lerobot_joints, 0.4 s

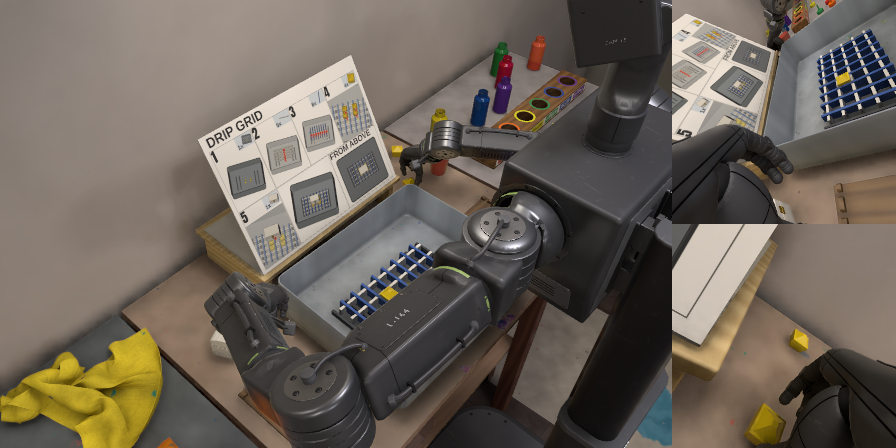R joints 24 37 -41 92 13 -66 56, 548 -245 34, 0 0 -100, 96 -27 0, 25, tips 13 14 105, 13 65 106, 5 37 62, -8 34 56, -18 33 50. L joints 88 94 -112 114 113 -42 -58, 375 352 162, 0 -1 -100, -50 87 -1, 44, tips 12 -11 105, 20 -67 105, 5 -67 106, -8 -34 56, -18 -33 50. Torso joints 804. Base. Camera -168 754 1060, 50 -51 -70, -71 -70 0
{"right_j1.pos": 24.1, "right_j2.pos": 36.5, "right_j3.pos": -41.1, "right_j4.pos": 92.4, "right_j5.pos": 12.8, "right_j6.pos": -65.5, "right_j7.pos": 56.1, "right_grip.pos": 30, "right_thumb_x.pos": 12.9, "right_thumb_y.pos": 13.6, "right_thumb_z.pos": 104.7, "right_index_x.pos": 12.5, "right_index_y.pos": 64.9, "right_index_z.pos": 105.5, "right_middle_x.pos": 5.3, "right_middle_y.pos": 36.6, "right_middle_z.pos": 61.8, "right_ring_x.pos": -8.0, "right_ring_y.pos": 34.0, "right_ring_z.pos": 55.5, "right_little_x.pos": -18.0, "right_little_y.pos": 32.7, "right_little_z.pos": 49.9, "left_j1.pos": 88.1, "left_j2.pos": 93.8, "left_j3.pos": -112.3, "left_j4.pos": 114.2, "left_j5.pos": 113.3, "left_j6.pos": -42.0, "left_j7.pos": -57.8, "left_grip.pos": 54, "left_thumb_x.pos": 12.2, "left_thumb_y.pos": -10.9, "left_thumb_z.pos": 104.8, "left_index_x.pos": 20.0, "left_index_y.pos": -67.2, "left_index_z.pos": 105.4, "left_middle_x.pos": 5.2, "left_middle_y.pos": -67.3, "left_middle_z.pos": 105.8, "left_ring_x.pos": -8.1, "left_ring_y.pos": -34.1, "left_ring_z.pos": 55.5, "left_little_x.pos": -18.1, "left_little_y.pos": -32.9, "left_little_z.pos": 50.3, "t1.pos": 804.1, "forward.pos": 0.0, "left.pos": 0.0, "turn_left.pos": 0.0}

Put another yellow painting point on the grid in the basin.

{"right_j1.pos": 24.5, "right_j2.pos": 36.6, "right_j3.pos": -42.7, "right_j4.pos": 90.7, "right_j5.pos": 12.4, "right_j6.pos": -63.7, "right_j7.pos": 57.3, "right_grip.pos": 31, "right_thumb_x.pos": 12.8, "right_thumb_y.pos": 13.1, "right_thumb_z.pos": 104.7, "right_index_x.pos": 12.5, "right_index_y.pos": 65.4, "right_index_z.pos": 105.5, "right_middle_x.pos": 5.3, "right_middle_y.pos": 36.7, "right_middle_z.pos": 62.9, "right_ring_x.pos": -8.0, "right_ring_y.pos": 33.3, "right_ring_z.pos": 55.7, "right_little_x.pos": -17.7, "right_little_y.pos": 32.8, "right_little_z.pos": 49.4, "left_j1.pos": 88.1, "left_j2.pos": 93.8, "left_j3.pos": -112.3, "left_j4.pos": 114.2, "left_j5.pos": 113.3, "left_j6.pos": -42.0, "left_j7.pos": -57.8, "left_grip.pos": 54, "left_thumb_x.pos": 12.2, "left_thumb_y.pos": -10.8, "left_thumb_z.pos": 104.8, "left_index_x.pos": 20.0, "left_index_y.pos": -67.4, "left_index_z.pos": 105.4, "left_middle_x.pos": 5.2, "left_middle_y.pos": -67.4, "left_middle_z.pos": 105.7, "left_ring_x.pos": -8.1, "left_ring_y.pos": -34.1, "left_ring_z.pos": 55.0, "left_little_x.pos": -17.9, "left_little_y.pos": -32.9, "left_little_z.pos": 50.4, "t1.pos": 804.2, "forward.pos": 0.0, "left.pos": 0.0, "turn_left.pos": 0.0}
